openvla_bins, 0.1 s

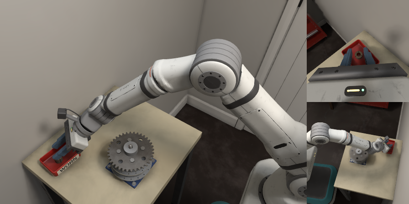R -312 158 846, -73 61 31, -30 -69 66, 33. Camera 792, 4 -69 -72

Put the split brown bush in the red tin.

139 118 122 128 128 128 162
